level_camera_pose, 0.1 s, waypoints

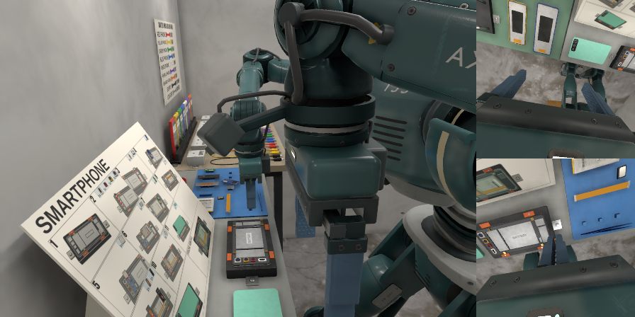R 13 363 678, 0 100 2, -1 -2 100, 4. L 65 197 247, 0 100 0, -1 0 100, 110. Base. Camera 1248, -2 35 94, 100 5 0
R503591420500600502499498600004 L516549312500600500499500600110 B500500500

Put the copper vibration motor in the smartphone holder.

R505596410500600501499499600003
